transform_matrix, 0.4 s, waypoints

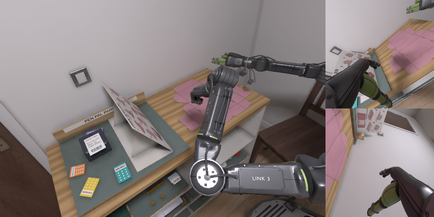R 789 -124 191, 95 -5 -30, 17 90 40, 96, tips 15 -12 123, 23 106 124, 6 106 125, -10 40 66, -21 39 60. L 488 263 251, 0 0 -100, -100 0 0, 96, tips 15 12 123, 23 -106 124, 6 -106 125, -10 -40 66, -21 -39 60. Base. Camera 29 669 785, 68 -32 -66, -51 -85 -12
right matrix: -0.248 0.169 0.954 0.789 0.431 0.901 -0.048 -0.124 -0.867 0.399 -0.297 0.191; gripper: 0.096; thumb: 0.015 -0.012 0.123; index: 0.023 0.106 0.124; middle: 0.006 0.106 0.125; ring: -0.010 0.040 0.066; little: -0.021 0.039 0.060
left matrix: 0.000 -1.000 -0.002 0.488 -1.000 0.000 -0.001 0.263 0.001 0.002 -1.000 0.251; gripper: 0.096; thumb: 0.015 0.012 0.123; index: 0.023 -0.106 0.124; middle: 0.006 -0.106 0.125; ring: -0.010 -0.040 0.066; little: -0.021 -0.039 0.060
base: 0.000 0.000 0.000

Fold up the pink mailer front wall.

right matrix: -0.382 0.671 0.636 0.785 0.894 0.442 0.071 -0.086 -0.233 0.595 -0.769 0.119
left matrix: 0.000 -1.000 -0.001 0.487 -1.000 0.000 -0.001 0.264 0.001 0.001 -1.000 0.251; ring: -0.010 -0.041 0.066
